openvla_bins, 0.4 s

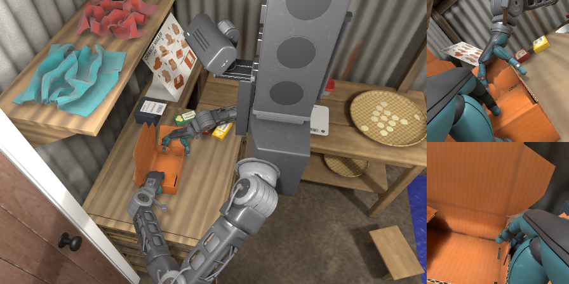R -177 45 1428, -21 83 52, -95 -30 10, 96, tips 15 -18 119, 22 98 126, 2 104 125, -12 98 121. L -217 175 1302, 7 26 96, -14 96 -25, 23, tips 15 -21 124, 15 -73 126, 7 -44 75, -10 -41 66. Base. Camera 1216, -2 -60 -80

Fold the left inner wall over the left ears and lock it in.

128 128 128 128 128 128 255 128 128 128 128 128 128 128 128 128 128 128 128 128 133 136 70 122 133 59 128 128 128 128 128 128 128 128 128 128 128 128 128 128 128
